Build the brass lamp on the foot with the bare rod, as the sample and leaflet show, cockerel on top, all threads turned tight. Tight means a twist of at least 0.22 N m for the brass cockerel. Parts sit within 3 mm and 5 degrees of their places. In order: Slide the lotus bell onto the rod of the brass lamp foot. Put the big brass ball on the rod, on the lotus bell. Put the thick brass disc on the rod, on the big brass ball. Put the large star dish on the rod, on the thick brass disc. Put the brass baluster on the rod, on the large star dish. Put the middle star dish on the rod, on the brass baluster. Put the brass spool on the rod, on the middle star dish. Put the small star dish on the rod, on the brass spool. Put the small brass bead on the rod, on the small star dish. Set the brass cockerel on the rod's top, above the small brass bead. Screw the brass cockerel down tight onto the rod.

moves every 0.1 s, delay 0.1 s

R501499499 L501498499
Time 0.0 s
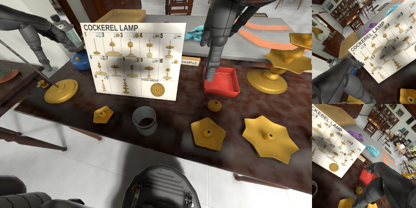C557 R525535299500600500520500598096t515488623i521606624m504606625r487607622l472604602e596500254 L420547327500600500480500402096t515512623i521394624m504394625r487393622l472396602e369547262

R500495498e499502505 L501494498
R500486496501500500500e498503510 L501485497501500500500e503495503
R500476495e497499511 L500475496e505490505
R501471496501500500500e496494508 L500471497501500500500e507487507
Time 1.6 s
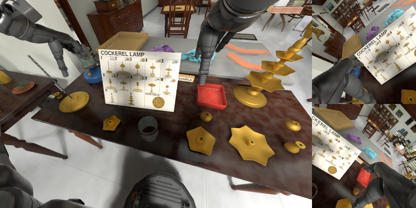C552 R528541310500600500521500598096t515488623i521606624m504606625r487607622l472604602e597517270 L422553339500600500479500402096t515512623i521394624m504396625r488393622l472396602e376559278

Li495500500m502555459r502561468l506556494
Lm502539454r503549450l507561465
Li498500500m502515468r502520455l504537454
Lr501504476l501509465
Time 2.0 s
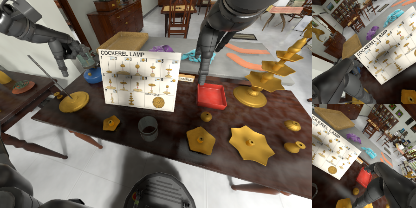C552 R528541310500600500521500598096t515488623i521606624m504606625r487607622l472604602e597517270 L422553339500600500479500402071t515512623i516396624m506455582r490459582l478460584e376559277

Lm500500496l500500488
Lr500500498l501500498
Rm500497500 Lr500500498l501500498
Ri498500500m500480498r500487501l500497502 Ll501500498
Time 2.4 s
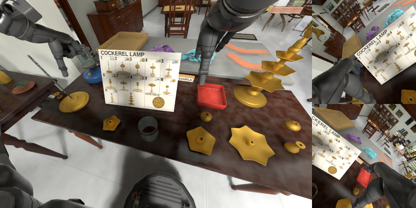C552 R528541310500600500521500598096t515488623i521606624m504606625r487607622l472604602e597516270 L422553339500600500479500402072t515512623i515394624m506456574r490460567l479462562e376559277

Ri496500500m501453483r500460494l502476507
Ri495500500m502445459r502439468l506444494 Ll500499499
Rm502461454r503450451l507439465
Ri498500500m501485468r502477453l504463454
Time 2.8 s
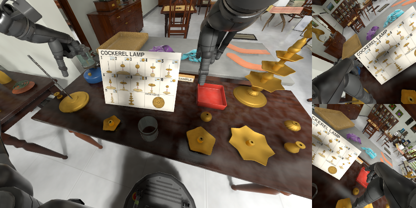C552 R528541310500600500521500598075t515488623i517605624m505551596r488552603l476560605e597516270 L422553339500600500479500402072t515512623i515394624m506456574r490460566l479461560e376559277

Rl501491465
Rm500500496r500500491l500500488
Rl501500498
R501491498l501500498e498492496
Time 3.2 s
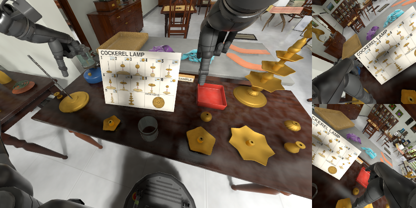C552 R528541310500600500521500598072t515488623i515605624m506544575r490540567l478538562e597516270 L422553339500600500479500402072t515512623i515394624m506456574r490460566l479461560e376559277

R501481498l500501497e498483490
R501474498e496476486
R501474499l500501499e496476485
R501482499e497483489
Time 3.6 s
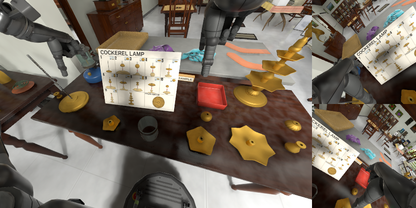C552 R528534310500600500521500598072t515488623i515606624m506544574r490540566l478539560e596511266 L422552339500600500479500402072t515512623i515394624m506456574r490460566l479461560e376559277

R501491499
hold
hold
hold
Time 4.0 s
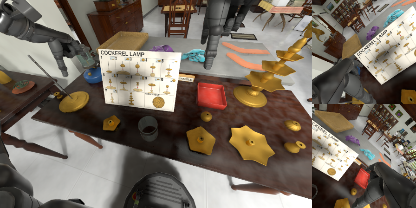C552 R528531310500600500521500598072t515488623i515606624m506544574r490540566l478539560e595507264 L422553339500600500479500402072t515512623i515394624m506456574r490460566l479461560e376559278

hold
hold
R501498497
hold
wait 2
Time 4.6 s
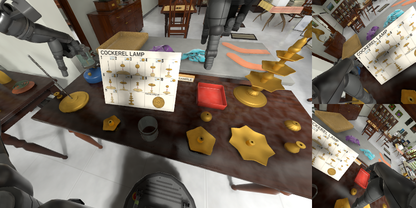C552 R528530310500600500521500598072t515488623i515606624m506544574r490540566l478539560e595506263 L422553339500600500479500402072t515512623i515394624m506456574r490460566l479461560e376559278

hold
R501499498500500501500
R499501498499501503500
R496503497498502506500
R492505496496502509500e502502500
R489506494495503512500e502501499
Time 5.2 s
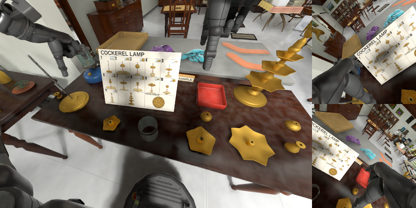C552 R527531309497600499522502598072t515488623i515606624m506544574r490540566l478539560e596507264 L422553339500600500479500402072t515512623i515394624m506456574r490460566l479461560e376559278

R486506492494505514500e503503500
R484507491492506517500e504506502
R482507489490508520500e505507502
R479506488487510523500e506507501
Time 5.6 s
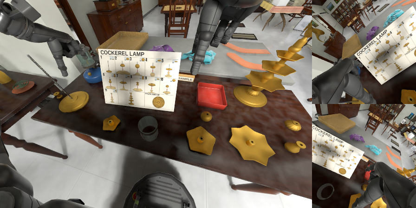C552 R521534307478597491526514596072t515488623i515606624m506544574r490540566l478539560e597508264 L422552339500600500479500402072t515512623i515394624m506456574r490460566l479461560e376559278

R477505486485512525500e506509502
R475503484482514527500e507510502
R475499483479516528500e508510501
R474495481474518530500e508511501
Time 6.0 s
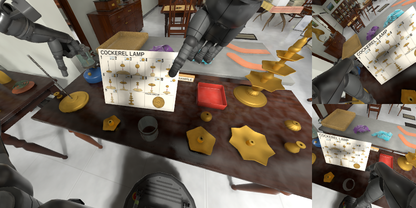C552 R510536301446582480531542585072t515488623i515606624m506544574r490540566l478539560e600512264 L422553339500600500479500402072t515512623i515394624m506456574r490460566l479461560e376559278

R475490482470519531500e509513501
R476483482466521532500e510513500
R477476484460523533500e511513499
R479467486454525535500e512514498
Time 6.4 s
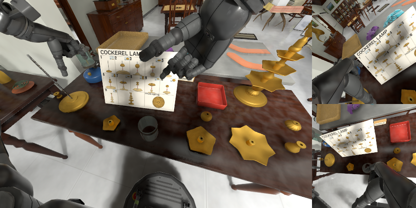C552 R498531294413543474524581553072t515488623i515606624m506544574r490540566l478539560e603516264 L422552339500600500479500402072t515512623i515394624m506456574r490460566l479461560e376559278

R484458492449525536500e512515498
R491450499446524536500e513514496
R499446508443523536500e513512494
R508447517441521536500e513512493
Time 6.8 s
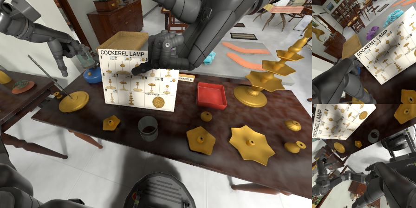C552 R491514292401486498487598488072t515488623i515606624m506544574r490540566l478539560e608521263 L422553339500600500479500402072t515512623i515394624m506456574r490460566l479461560e376559277

R517449527437520536500e513513493
R525456535435518536500e513516494
R532463541433516536500e512514493
R539473545433515537500
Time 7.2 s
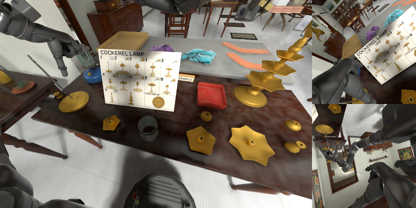C552 R496494304421463549439544434072t515488623i515606624m506544574r490540566l478539560e613525260 L422553339500600500479500402072t515512623i515394624m506456574r490460566l479461560e376559278

R544483548435514536500
R549491549440515536500
R553498547446516534500
R558504543451518531500e511506486
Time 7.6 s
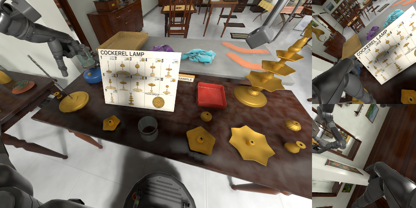C552 R513487324447493584428452450072t515488623i515606624m506544574r490540566l478539560e617529256 L422553339500600500479500402072t515512623i515394624m506456574r490460566l479461560e376559277

R560510537455519527500e510504486
R559518529458520523500e510503485
R555524520460519520500e509501485
R550530511461517517500e508501486
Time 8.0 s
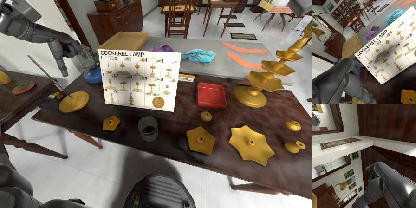C552 R536493340464532588450414510072t515488623i515606624m506544574r490540566l478539560e621530251 L422553339500600500479500402072t515512623i515394624m506456574r490460566l479461560e376559277

R544532501462513515500e507501487
R537534492463511514500
R530533484465508512500
R523532478466506511500
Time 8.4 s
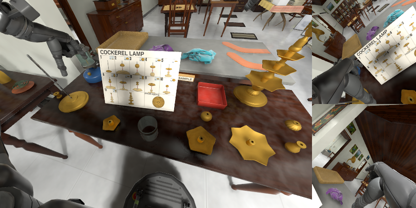C552 R553507341468566568475425561072t515488623i515606624m506544574r490540566l478539560e625531245 L422552339500600500479500402072t515512623i515394624m506456574r490460566l479461560e376559277

R519529473468504509500
R514525471471502508500
R511520469474500507500
R508517469476499506500
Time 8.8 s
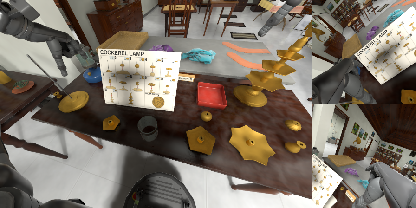C552 R561520330461584537488456589072t515488623i515606624m506544574r490540566l478539560e627531240 L422552339500600500479500402072t515512623i515394624m506456574r490460566l479461560e376559278

R507514469478499505500
R505511471481498504500e502498493
R504507474484498504500e502498493
R503505477487497503500e502498493
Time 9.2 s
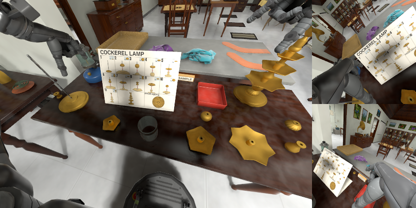C552 R563526318454588510489483598072t515488623i515606624m506544574r490540566l478539560e628532237 L422552339500600500479500402072t515512623i515394624m506456574r490460566l479461560e376559278

R502504481489498502500e501500497
R502502485492498501500
R501501490495499501500
hold
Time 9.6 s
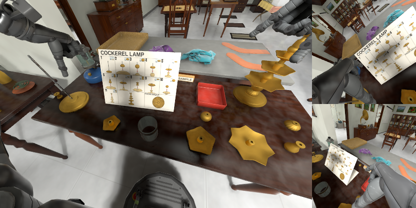C552 R564528310451587496487497599072t515488623i515606624m506544574r490540566l478539560e629532235 L422553339500600500479500402072t515512623i515394624m506456574r490460566l479461560e376559278

R500499497499499500500
hold
hold
hold
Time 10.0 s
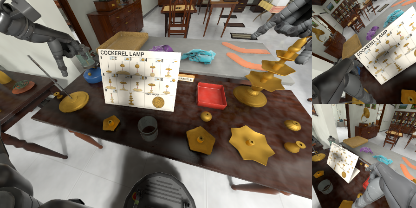C552 R564528308451587493486500599072t515488623i515606624m506544574r490540566l478539560e629532235 L422552339500600500479500402072t515512623i515394624m506456574r490460566l479461560e376559278

hold
hold
R500499500
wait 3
R510506498500502500500t500503501i500498501
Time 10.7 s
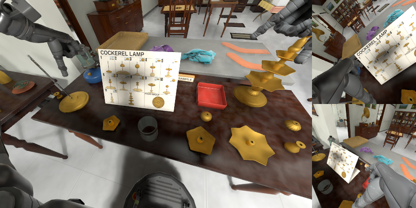C552 R564528309451587493486500599072t515488623i515606624m506544574r490540566l478539560e629532235 L422553339500600500479500402072t515512623i515394624m506456574r490460566l479461560e376559278

R520514497500503500500t500508502i500492502
R532523496500504500500t500511501i500488501
R538527495500504500500t500512500i500489500
R543531495500505500500t500510500i500493499
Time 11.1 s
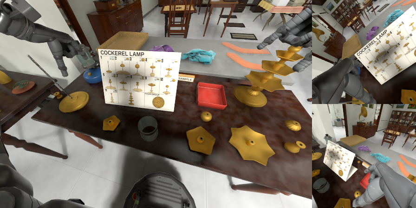C552 R572535308450587495490500599057t515497625i515594627m506544574r490540566l478539560e631536230 L422553339500600500479500402072t515512623i515394624m506456574r490460566l479461560e376559278

R545533496500506500500t500504500i500499500r500500499
R545534496500506500500t500517500i500484500m500500498r500500497l501500498
R545534496500506500500t500504500i500496500m500499500r500500499l501500500
R545535496500506500500t500511500i500489500m500500498r500500499l500500499
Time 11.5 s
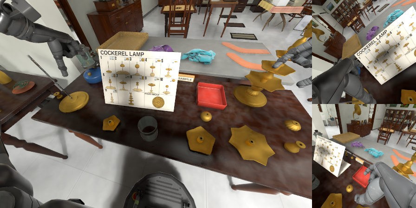C552 R590548307450586498497500600037t515511625i515582626m506544573r490540565l479539559e635544219 L422552339500600500479500402072t515512623i515394624m506456574r490460566l479461560e376559278

R545535497500507500500t500493500i500507500m500500501r500500502l500500501
R544535497500507500500r500500501
R544535497500506499500
R544535497500506499500
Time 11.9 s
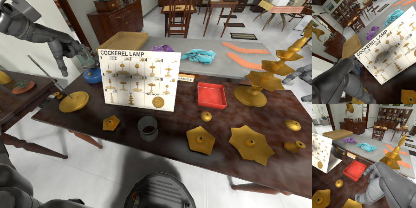C552 R607562306450586503506500600043t515507625i515587626m506544574r490540566l479539559e635549209 L422552339500600500479500402072t515512623i515394624m506456574r490460566l479461560e376559278

R544534497501506500500
R543534496501506500500
R544535496500506500500
R544534497500505499500
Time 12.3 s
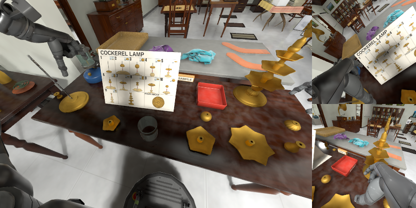C552 R623575306450586507513500599045t515505625i515588626m506544574r490540566l479539559e635552203 L422552339500600500479500402072t515512623i515394624m506456574r490460566l479461560e376559278

R544535497500505499500
R544535497500504499500
R544535496500504500500
R543535497500504500500
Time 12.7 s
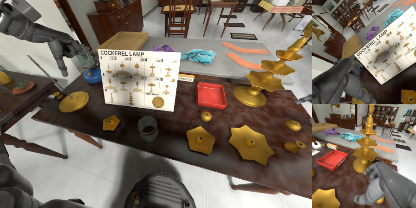C552 R642590305451587510520500598045t515505625i515588626m506544574r490540566l479539559e635553203 L422552339500600500479500402072t515512623i515394624m506456574r490460566l479461560e376559278

R542536498500504500500e501502516
R537534499500504499500
R532531500501503499500 L499499499
R522527501500502499500
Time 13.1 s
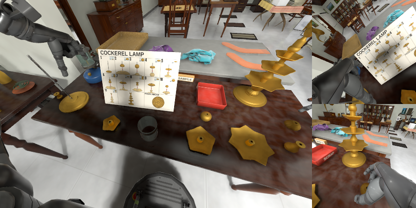C552 R658604304451586512525500597045t515505625i515588626m506544574r490540566l479539559e635554209 L422552339500600500479500402072t515512623i515394624m506456574r490460566l479461560e376559278

R514521503
R506511502
R502504500500501500500
hold
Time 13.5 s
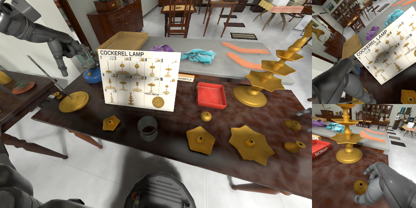C552 R663612305451587513526500597045t515505625i515588626m506544574r490540566l479539559e635557216 L422552339500600500479500402072t515512623i515394624m506456574r490460566l479461560e376559278

hold
hold
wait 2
R498498500
hold
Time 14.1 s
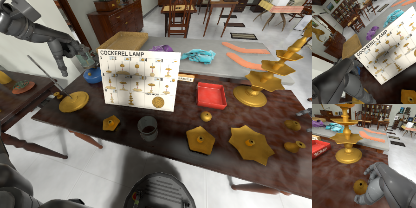C552 R663612305451586513526500596045t515505625i515588626m506544574r490540566l479539559e635557216 L422552339500600500479500402072t515512623i515394624m506456574r490460566l479461560e376559278

hold
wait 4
R496506502
R494514504
R493520505
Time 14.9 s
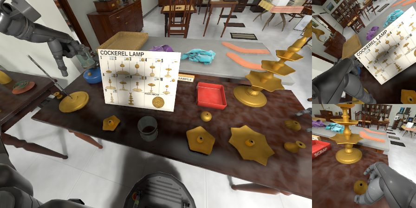C552 R663613306451586513527500596045t515505625i515588626m506544574r490540566l479539559e635557216 L422552339500600500479500402072t515512623i515394624m506456574r490460566l479461560e376559278

R496519503
R497517501
R498515500
R499508500
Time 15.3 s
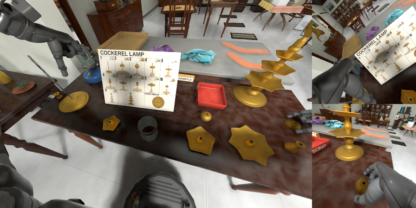C552 R661621307451586513526500596045t515505625i515588626m506544574r490540566l479539559e635560218 L422552339500600500479500402072t515512623i515394624m506456574r490460566l479461560e376559278

hold
R499503499t499502500i499498500
Rt499507500i500494500m500500498r500500498l500500498
Rt499512500i500489500m500500497r500500497l501500497
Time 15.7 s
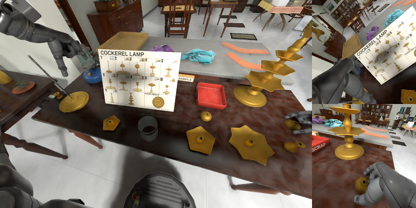C552 R661622308451586513526500596046t516505625i516587626m506544574r490540566l479539559e635561219 L422552339500600500479500402072t515512623i515394624m506456574r490460566l479461560e376559278

Rm500500497r500500497
R499502499t499508500i500493500m500500497r500500497l501501497
Rt498501500i499499500m500500497r500500497
Rt498498500i499502500m500500497r500500497l500500498
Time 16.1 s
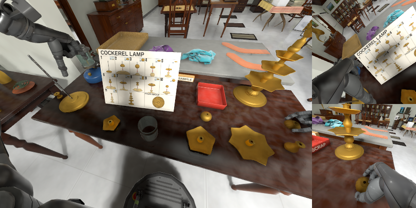C552 R661622308451586514527500596034t517513625i516580626m506544570r490540562l479540556e635561219 L422552339500600500479500402072t515512623i515394624m506456574r490460566l479461560e376559278

Rt498497500i499504500m500500497r500501498l500501498
R500502498t498496500m500500499l500501500
Rt498495500i499505500m500500501r500501501l500500501
Rt498504499i499496499m500500503r500500503l500499503
Rt499513498i500487498m500500502r500500502l500499502
Rt499523496i501478496m500500499r500501499l500500499
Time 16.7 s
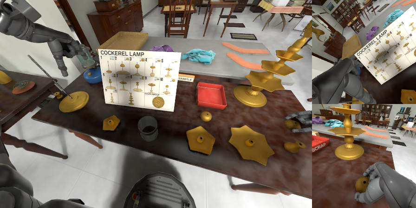C552 R661622308451586514526500596037t517511625i516582626m506544569r490541561l478540555e635561219 L422552339500600500479500402072t515512623i515394624m506456574r490460566l479461560e376559278

Rt500526495i502475495m500500497r500500497
Rr500500497l501501498
Rt500526494i502475494m500500497r500501497l501501498
Rt500526494m500500497r500501498l500501498
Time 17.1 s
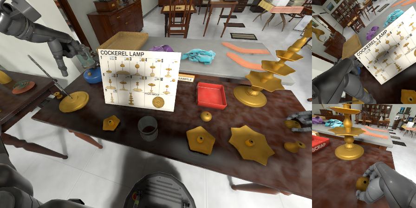C552 R661622308451586514527500596027t517517624i516575625m506544567r490541559l478540554e635561219 L422552339500600500479500402072t515512623i515394624m506456574r490460566l479461560e376559278

Ri503475494r499501498l500501498
Rm500501498r499501498l500501498
Rt500522494i503478493
Rt500512497i501491498r500501499l500500499
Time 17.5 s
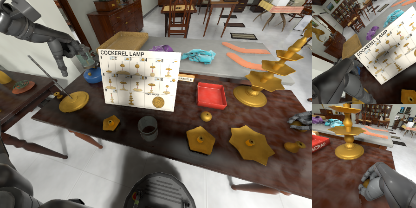C552 R661623308451586513526500596000t517538620i518554620m506544564r490542557l478542552e635561219 L422552339500600500479500402072t515512623i515394624m506456574r490460566l479461560e376559278

R499498499 L499498500t500497501i500502501
R497492499t499511496i501491497 L495496507t500492502i500508502
R493484500t499513495i501489496m500500499 L491492516t500489501i500512501
R481477501t500514495i501488495 L486488525t500488500i500511500e510495515
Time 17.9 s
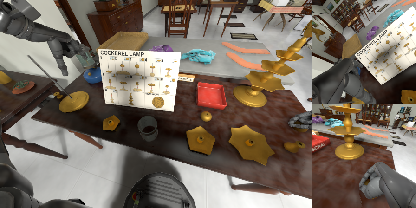C552 R661622307451586513526500596000t518541621i518552621m506545563r490543556l478542551e635561218 L422552340500600500479500402067t515509624i515398625m506456574r490460566l479461560e376559278

R476479501500499500500i502487495 L486488524t500490500i500507499e508491512
R483487500t498494504i498508504m500499512r500497510l501497509 L490492514t500498500i499500500e504493506
Rt499497503i499506503 L496497504t500486500i500513500m500500498r500499499l500500498e501497501
Rt499499503i499503503 Lt500498500i500503500m500501500r500499500l501500500e500500500
